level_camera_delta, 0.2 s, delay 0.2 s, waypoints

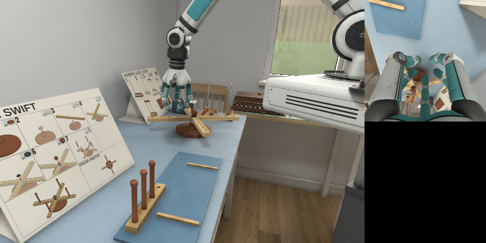R -19 235 921, -3 99 11, -51 -11 85, 40, tips 0 -28 147, 27 -8 146, 16 23 146, -16 23 147, -26 -8 147. Camera 428, 1 31 95, 100 -4 0

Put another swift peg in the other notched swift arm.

R483507379493511499501t500499500i500500500m500501500r500500500l500500500
